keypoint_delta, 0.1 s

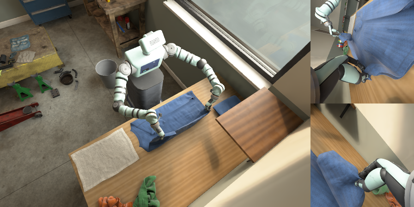R 78 1189 370, 11 98 -17, 53 -20 -83, 0, tips 13 28 104, 18 39 105, 4 37 104. L 495 1255 632, 25 88 -40, 84 0 54, 0, tips 17 -38 103, 19 -51 104, 4 -33 102. Base. Camera 1342, 2 88 48, 100 -3 0

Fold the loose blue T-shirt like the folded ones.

R500500500t506542474i495473481m501487491 L500500500t503466474i497521490m501508493 B500500500
